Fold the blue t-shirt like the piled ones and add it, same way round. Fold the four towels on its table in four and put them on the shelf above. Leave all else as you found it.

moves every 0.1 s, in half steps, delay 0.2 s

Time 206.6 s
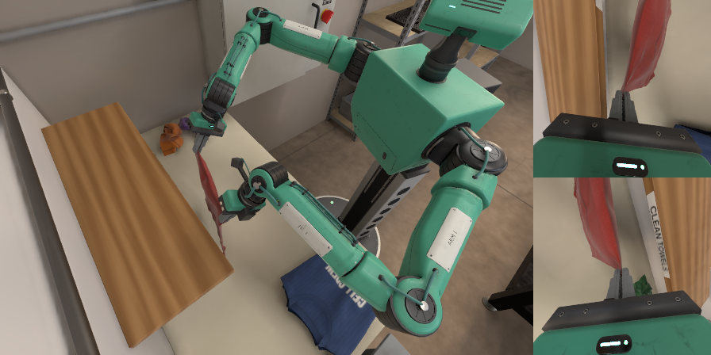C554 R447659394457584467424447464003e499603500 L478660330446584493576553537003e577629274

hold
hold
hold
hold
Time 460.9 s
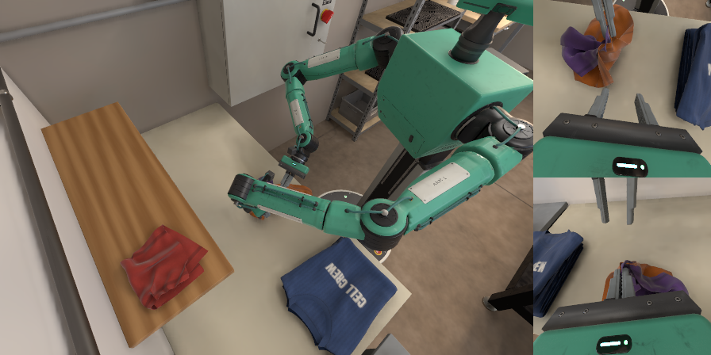C554 R524706386455558432417500555003e540659515 L508702363530593523554504416049e575628315

L491534519530508518500
L491534521527508517500
L490534524527508517497
L490534527530508518500
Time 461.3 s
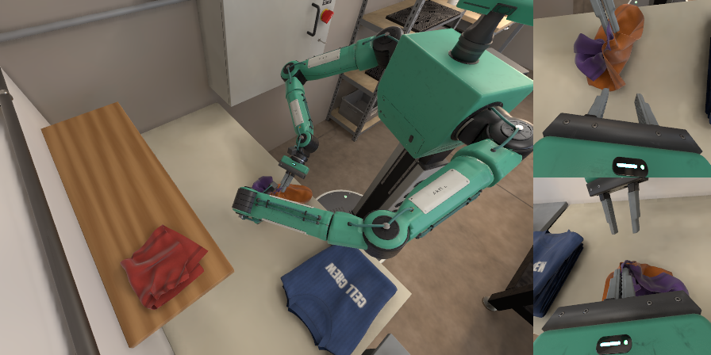C554 R524706386455558432417500555003e540659515 L506710366521589541547527416049e579637313

L489536530530508518500
L489536533527504517500
L490536534526498516500e510542520
L492536540524490517500
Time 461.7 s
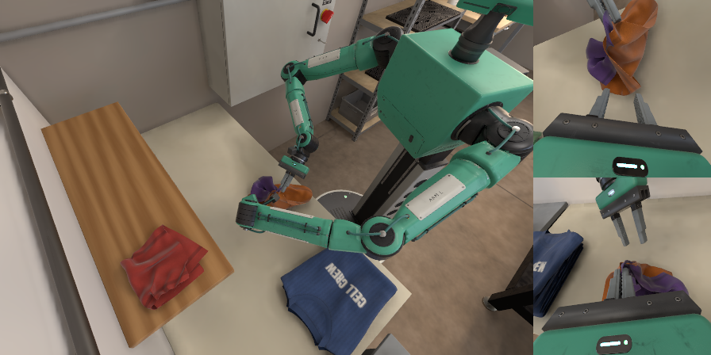C554 R524706386455558432417500555003e540659515 L503717372514582556539548421046e582645314

L494538549524484517500
L495538555524482517500
L497536554522484514500
L500522534513488508500
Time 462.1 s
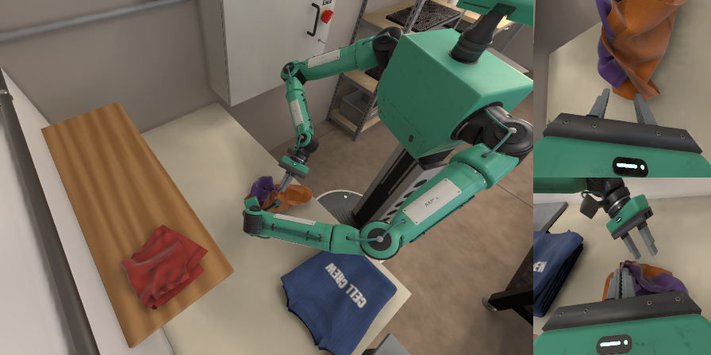C554 R524706386455558432417500555003e540659515 L501726382497569572537568437046e587658317

L502504513505496504500
hold
hold
hold
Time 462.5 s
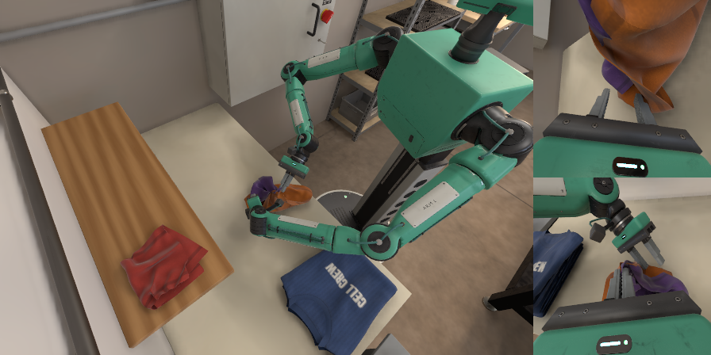C554 R524706386455558432417500555003e540659515 L501729387491564576538573443046e590663319

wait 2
L501508509
L500516517
L499520523
L498518521
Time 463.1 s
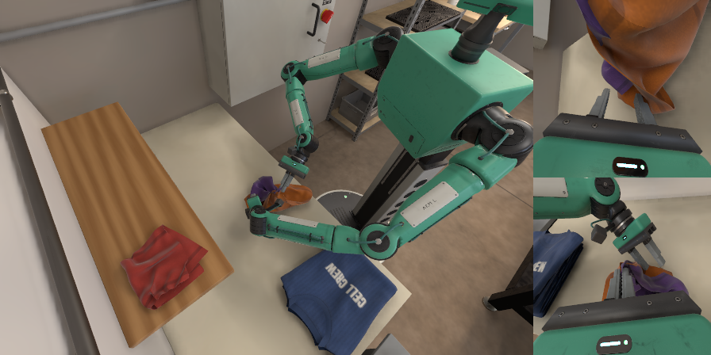C554 R524706386455558432417500555003e540659515 L500731389492564576538573443046e589664321

L498516524
L498514524e487502529
L499514526e487500529
L496512522
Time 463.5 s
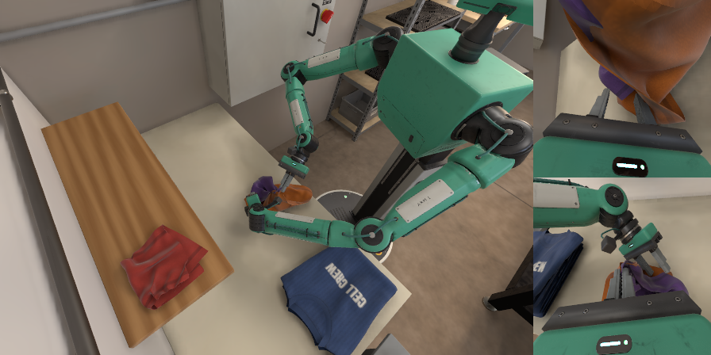C554 R524706386455558432417500555003e540659515 L499735394492564576538573443046e587665327

L501506514
hold
hold
L502498499500500500489
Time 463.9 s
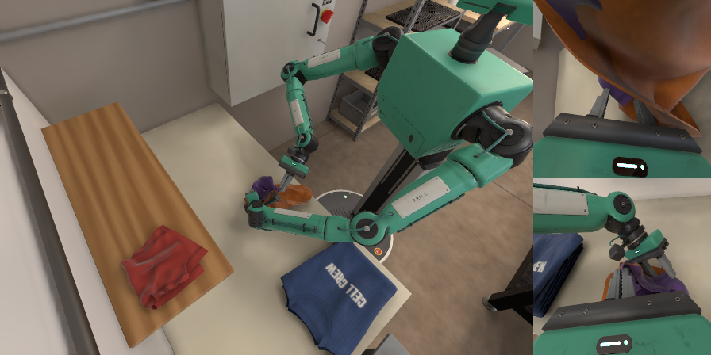C554 R523706386455558432417500555003e540659515 L499737397491564576538573443046e586666330

hold
hold
hold
L503496500500500500488
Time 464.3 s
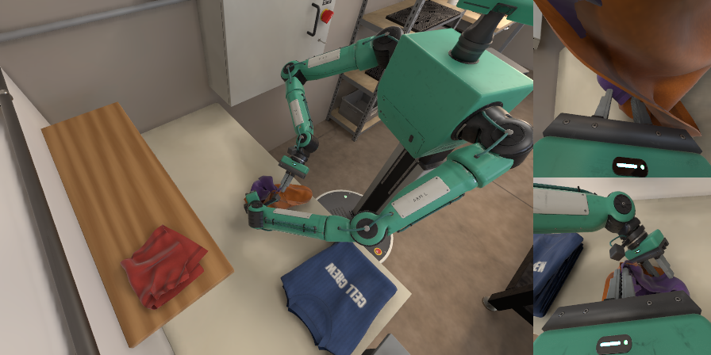C554 R523706386455558432417500555003e540659515 L498737397492564576538573443035e586666330

hold
hold
L503498500500500500488
hold
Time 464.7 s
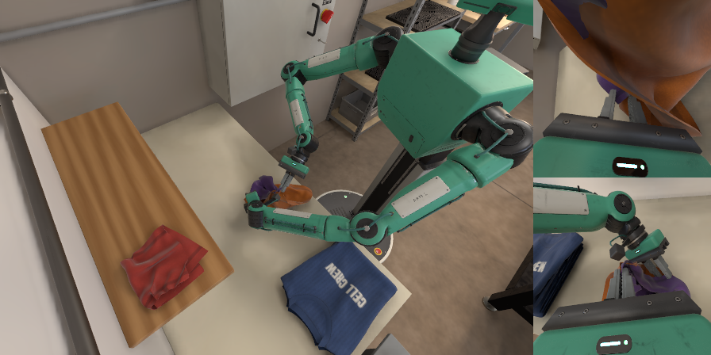C554 R524706386455558432417500555003e540659515 L498737397492565576538573442023e586665330

L503496500501498502489
hold
L502496499500500500500
hold
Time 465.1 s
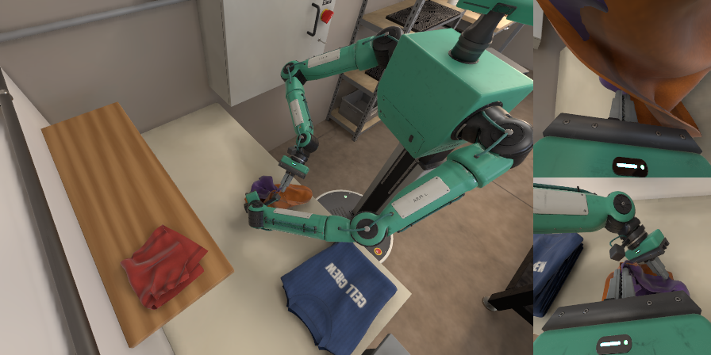C554 R524706386455558432417500555003e540659515 L499737397491564576538573443002e586666330

hold
hold
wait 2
L499484488500488497500
L494472477501476494500
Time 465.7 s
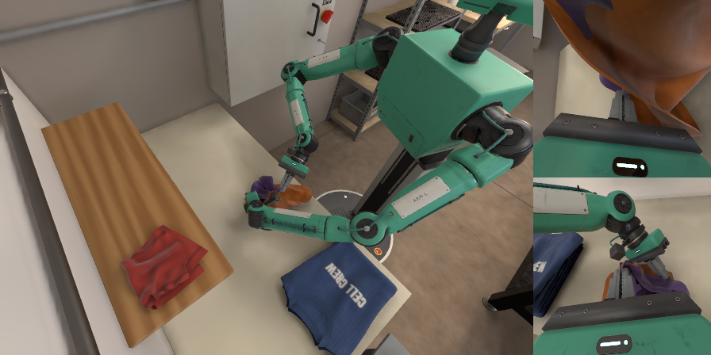C554 R524706386455558432417500555003e540659515 L498737397491564576538573443002e586665330

L492470469501472494500
L494476467504472495500
L495484466505470494500
L495492466504468492500e517494466
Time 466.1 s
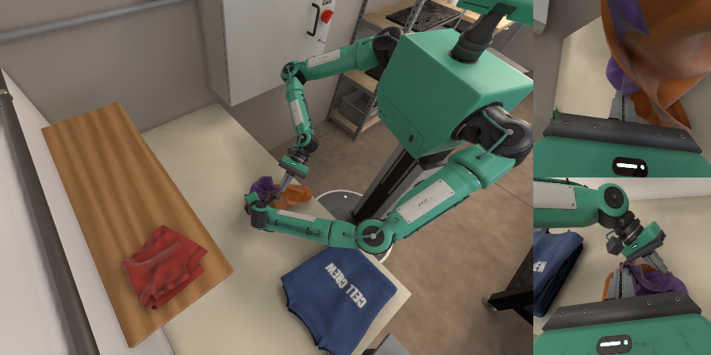C554 R524706386455558432417500555003e540659515 L497733393483565574548571449002e589664323

L496496464504470492500
L497494462504470492500
L502496462504470492500
L505496462504470492500
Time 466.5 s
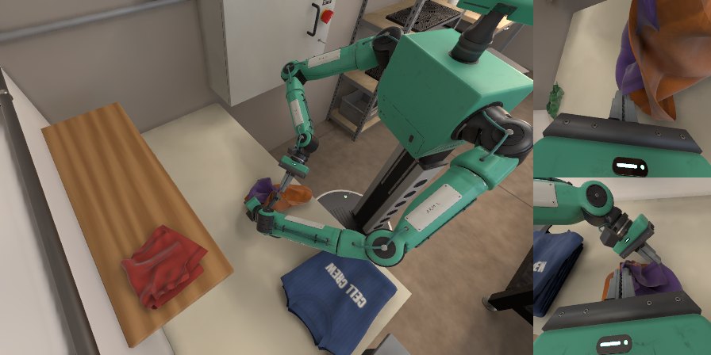C554 R524706386455558432417500555003e540659515 L495731385469564570563569465002e595663312

L510498466504470492500
L512498469504470492500
L518498470505470494500e519482464
L523500471506472495500e519480464
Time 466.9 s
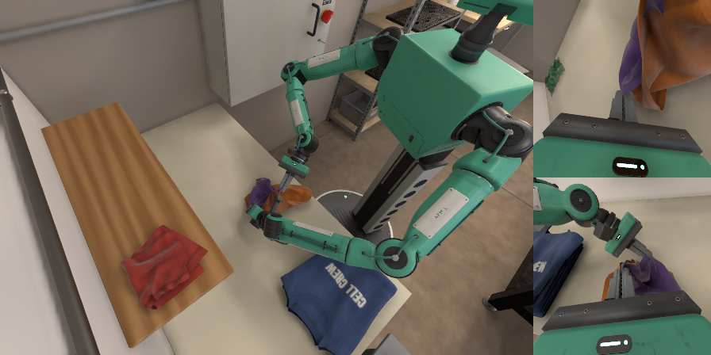C554 R524706386455558432417500555003e540659515 L496731377457564564573566483002e600661305

L527502468509474496500
L527504468508474494500
L528508470508474494500
L525510472508472494500
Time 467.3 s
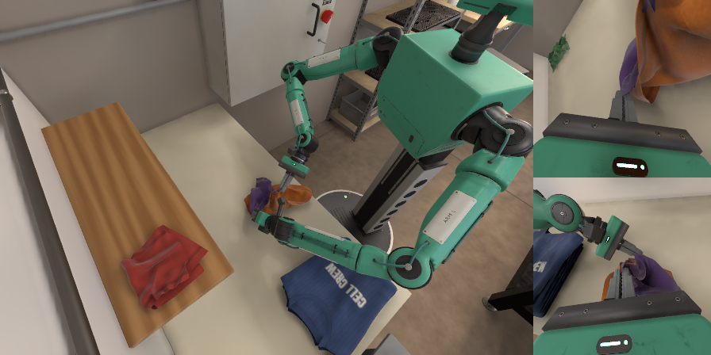C554 R524706386455558432417500555003e540659515 L501731370447563557577563502002e604657297

L519512482508472494500e512496489
L514514492509472496500
L510520507509474496500
L505526514508476494500
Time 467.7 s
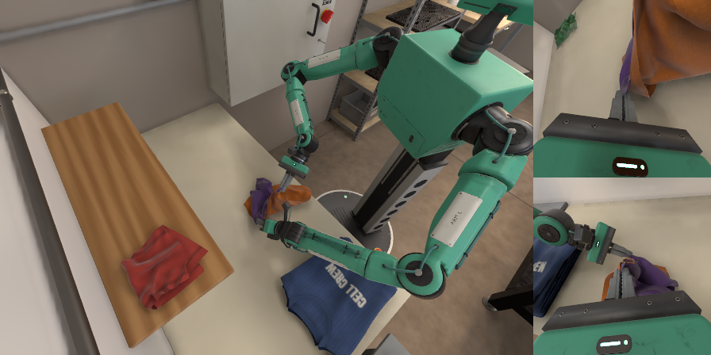C554 R523706386455558432417500555003e540659515 L505734365439562549578559521002e609657294

L501516512505484496500
hold
hold
hold
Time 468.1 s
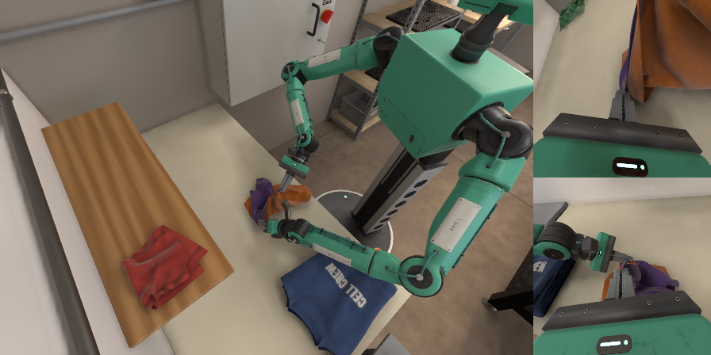C554 R524706386455558432417500555003e540659515 L506738367434561543575556535002e616669298

hold
L503492498497500500500
L503486493496498501500
L503484490494498502500
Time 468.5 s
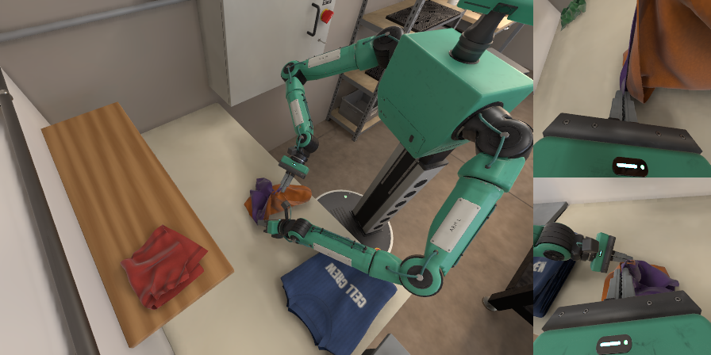C554 R524706386455558432417500555003e540659515 L506738367434562543575556535002e616668298

L505484489491498501500
L503490488489496498500
L504500485486494498500
L503510488488494497500
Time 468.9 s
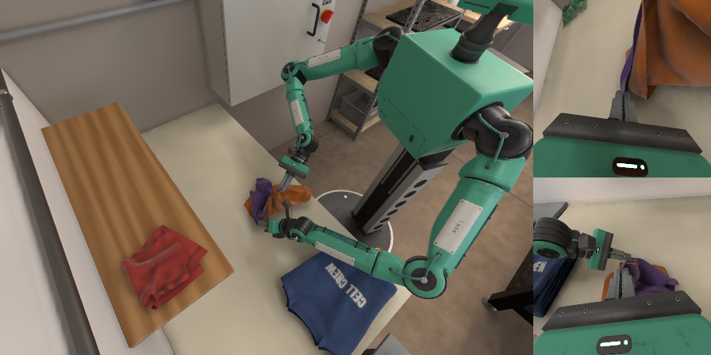C554 R524706386455558432417500555003e540659515 L506735364433564538575558532002e618669298

L504514492490494497500
L502516496492496499500
L502516496493498497510
L500508497496498498507
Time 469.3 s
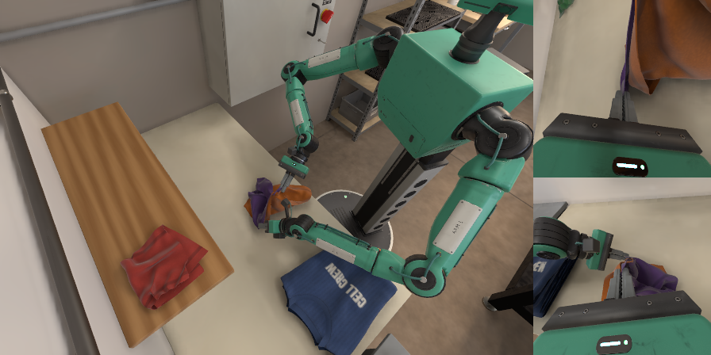C554 R524706386455558432417500555003e540659515 L507738362434568530575559531002e619672300

L499500498498498501516
L500496500
L502494499500500500512
L511484495
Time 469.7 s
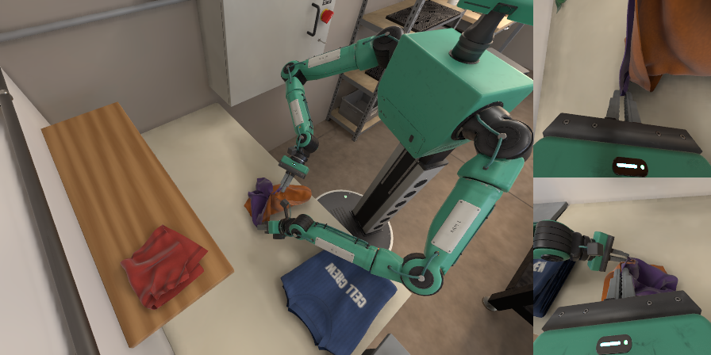C554 R524706386455558432417500555003e540659515 L506740362434569528575559530018e619673301

L523474491502500499500
L530470491506494498500
L530468498512486499505
L532470504515482497500
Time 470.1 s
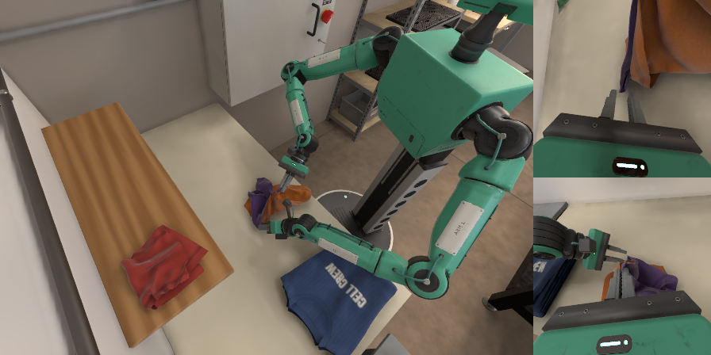C554 R524706386455558432417500555003e540659515 L510735360434569528575558533021e622672297

L534474510516482495500
L534476513518482497500
L534478517518480497503
L528480525515484497500
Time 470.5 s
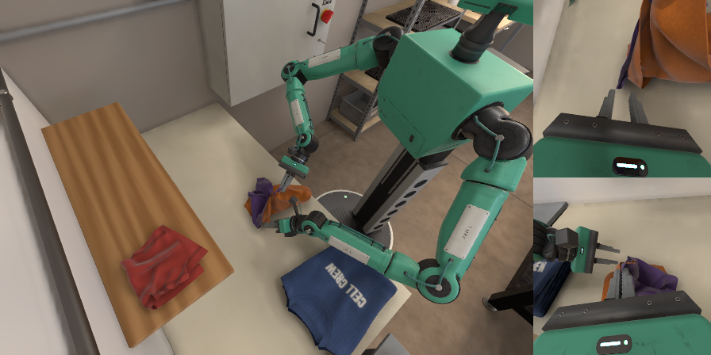C554 R524706386455558432417500555003e540659515 L517730361432568527571551549026e631675296

L522484531512488496500
L515488538508492497500
L511492539508492497500
L506494525
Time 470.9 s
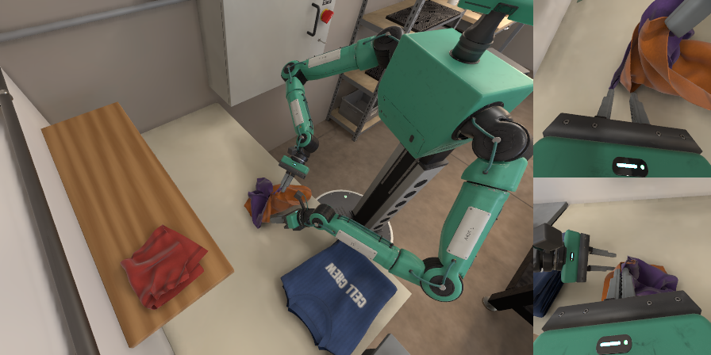C554 R524706386455558432417500555003e540659515 L522726367431567527566544560029e635680300

hold
hold
hold
hold
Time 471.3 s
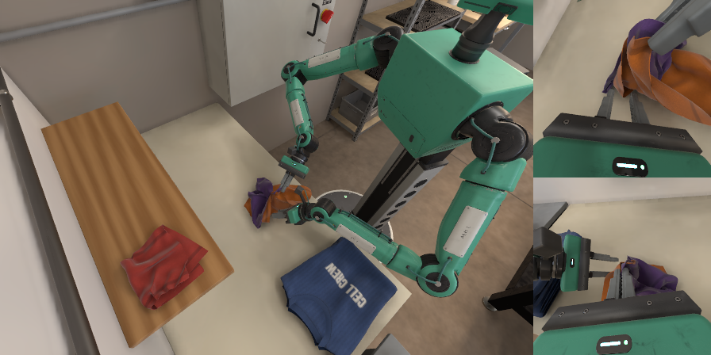C554 R524706386455558432417500555003e540659515 L522726371431567527565542563029e635682302

hold
L501498502
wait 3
L493498497508510497509
L485498493514520495519
L482500488518524494500
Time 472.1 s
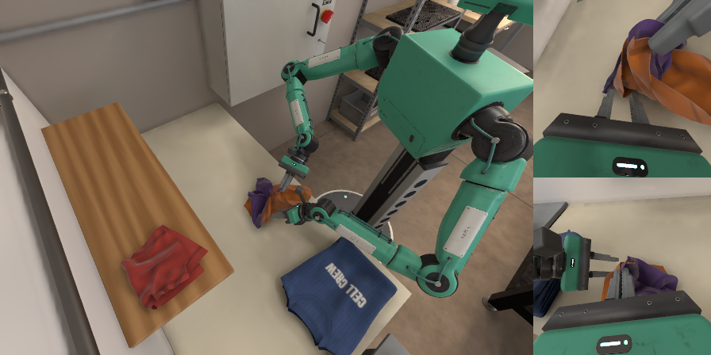C554 R524706386455558432417500555003e540659515 L521726371432567530568541562029e634680301

L485500489520524493528
L486498491520524493500
L488498497518524494520
L486500501515518497500
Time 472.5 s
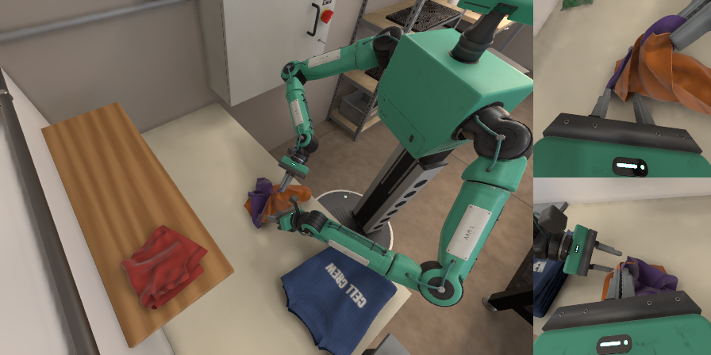C554 R524706386455558432417500555003e540659515 L518726369442564550579529554057e626668293

L485504506510512497500e471490508
L487508512e475502516
L485512516e478510521
L487516519e479514522
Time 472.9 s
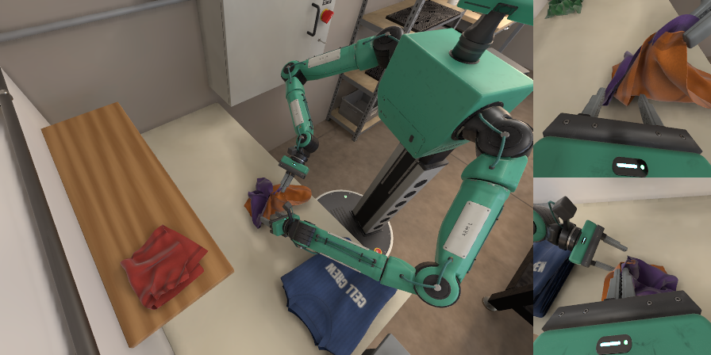C554 R524706386455558432417500555003e540659515 L514728369449561560585524548062e619665293

L487516517500500500500
L487516517
L488514518
L494508512
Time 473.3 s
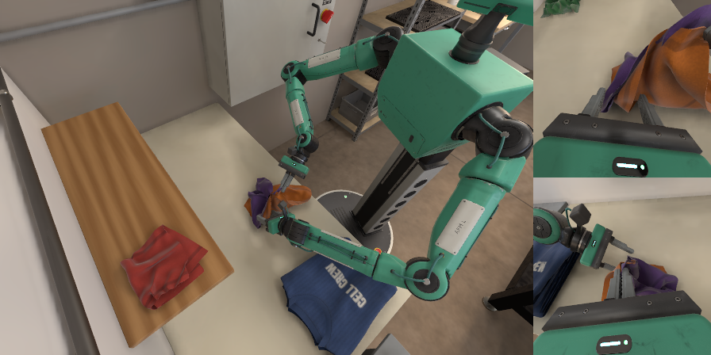C554 R524706386455558432417500555003e540659515 L511732373449561561585524548062e616667297

hold
hold
L503498500500500500488
hold
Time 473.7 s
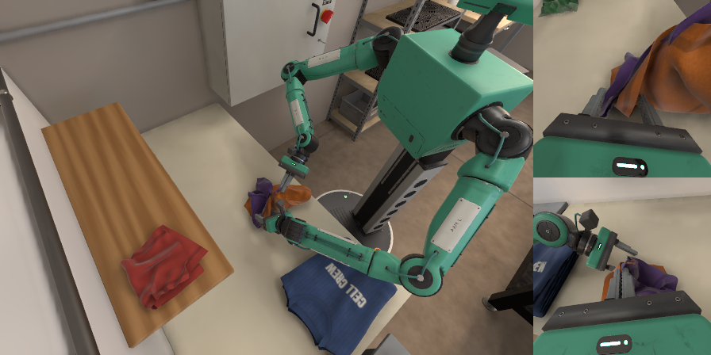C554 R524706386455558432417500555003e540659515 L509733374449561560585524548062e615668299

hold
hold
L503498500500500500487
hold
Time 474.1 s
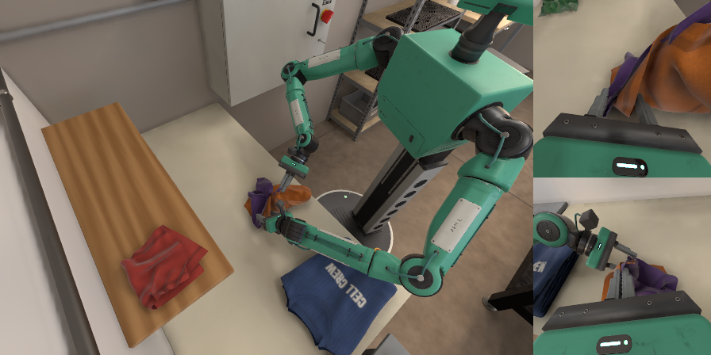C554 R524706386455558432417500555003e540659515 L509733374449561561585523548050e615668299

L501498502500500500488
L501498502
hold
L503498500500500500488
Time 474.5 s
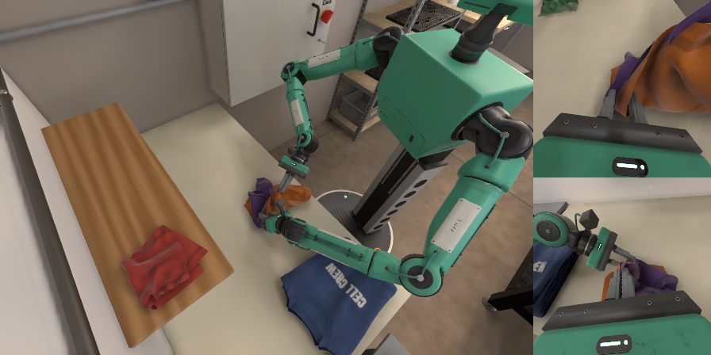C554 R524706386455558432417500555003e540659515 L509733374449561561585523548025e615668299

hold
L503498500500500500485
hold
hold
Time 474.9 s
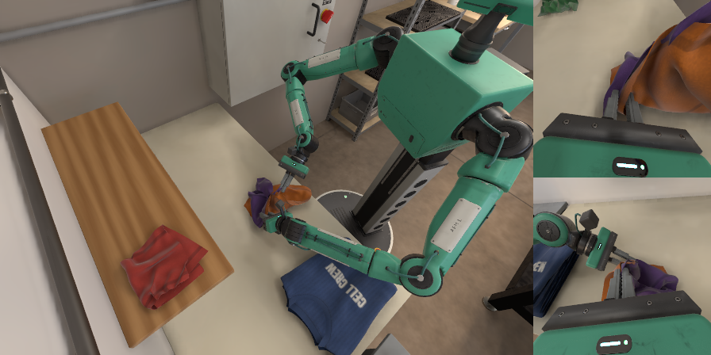C554 R524706386455558432417500555003e540659515 L510733374449561561585523548011e615668299

hold
hold
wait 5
R499468506501494502500 L502464503500510500500
R497436512503488500500 L502432506500520500500
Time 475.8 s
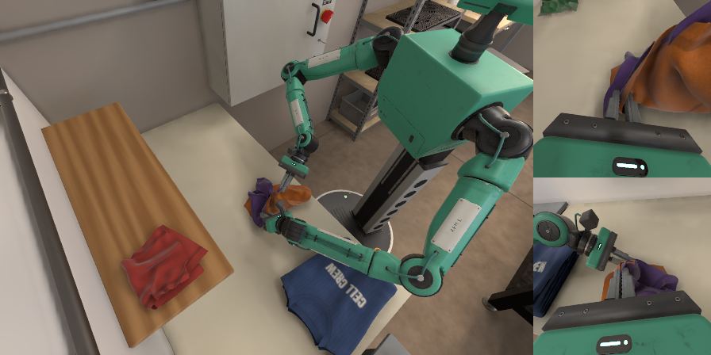C554 R524706386455558432417500555003e540659515 L510733374449561561585523548011e615668299

R495422514503486498500 L501416504500524500500
R495428514503486498500e470426517 L505422506500524497500e479468488
R494426512503486498500e472422515 L504420505500524497500e476464490
R494426512503486498500e476422515 L504420505500524497500e475468493
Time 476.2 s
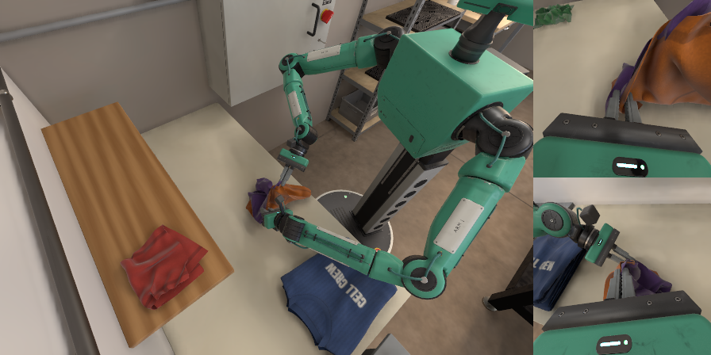C554 R523696388459559430413500550003e537650518 L510722375456561566590523538011e613664296

R494426512504486499500 L504420505500522497500e475468496
R495426514504486499500 L505420504501520494500e475466496
R492426513504486499500 L504420502500516493500e473464497
R492428513503486498500 L504422502499512491500e473462497
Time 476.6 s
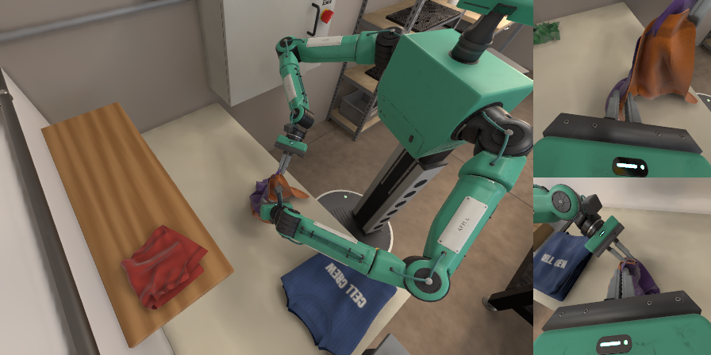C554 R521678391468561428408499540003e531630523 L510703375471562573596520521011e607655293

R491428511503486498500 L505422504497510490500e472462498
R491428511503484500500 L505422504497510490500e471462501
R491428511503484500500 L505422504499512491500e470458502
R489426513504486499500 L504422502500512490500
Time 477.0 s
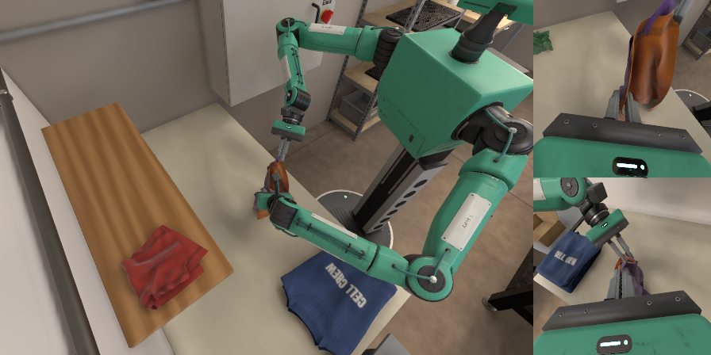C554 R518663394477564426405500530003e530614526 L510687376482565574598514512011e602646292

R488428514504486499500 L504422502499510488500
R489430513504484499500 L504424502497510490500
R489430513503484498500 L506424501497512490500
R488432511502486499500 L504426502499510491500
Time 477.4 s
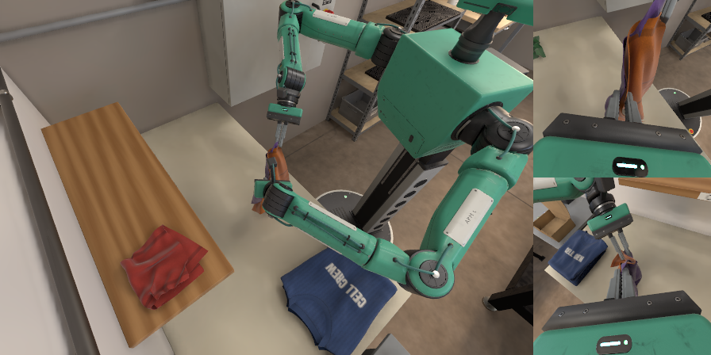C554 R516647396485566426402499519003e531601529 L511670376493566575600506504011e597638293

R495456506 L504454502498506494500
L503482500
hold
hold
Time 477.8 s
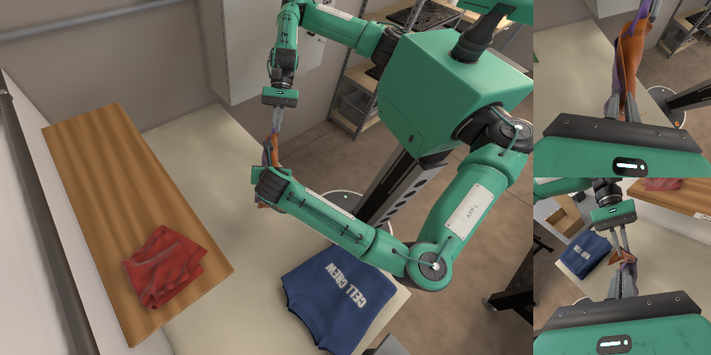C554 R513636398491567426401500511003e532598531 L511659377502568574600500498011e593633294

hold
hold
hold
hold
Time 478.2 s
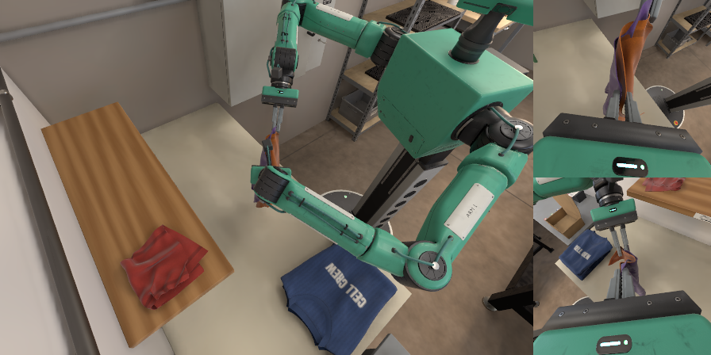C554 R513636398491567426401500511003e532598531 L511659376502567574600500498011e593633294

hold
hold
hold
hold
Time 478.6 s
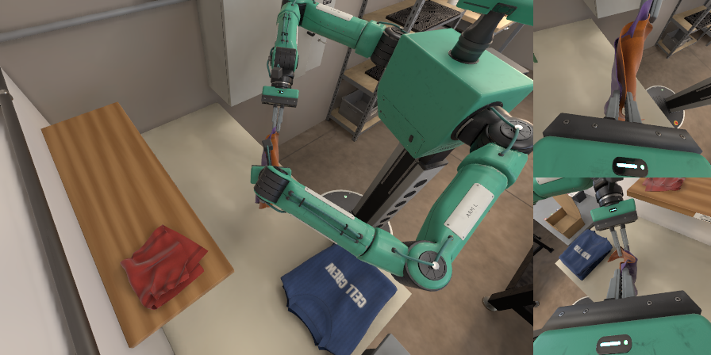C554 R513636398491567426401500511003e532598531 L511659376502567574600500498011e593633294

hold
hold
hold
hold
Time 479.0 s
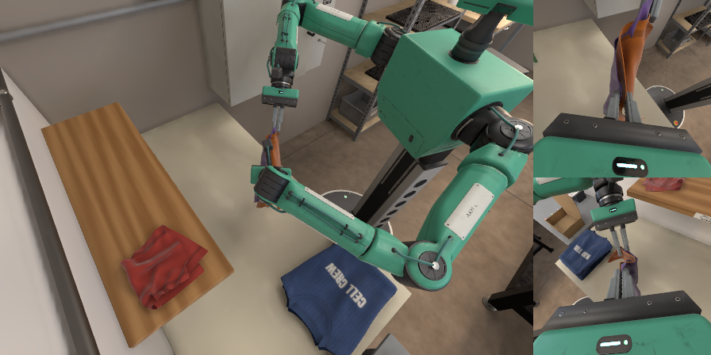C554 R513636398491567426401500511003e532598531 L511659376502567574600500498011e593633294

hold
hold
hold
hold
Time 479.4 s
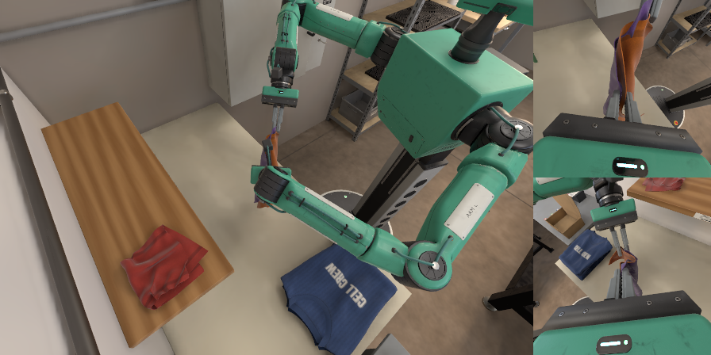C554 R514636398491567426401500511003e532598531 L511659376502567574600500498011e593633294

hold
hold
hold
hold
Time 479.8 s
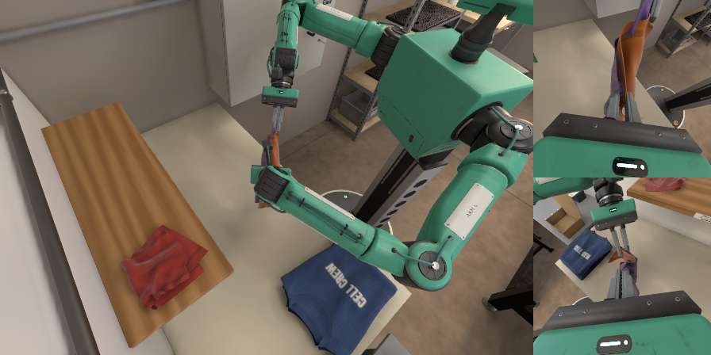C554 R513636398491567426401500511003e532598531 L511659376502567574600500498011e593633294

hold
hold
hold
hold
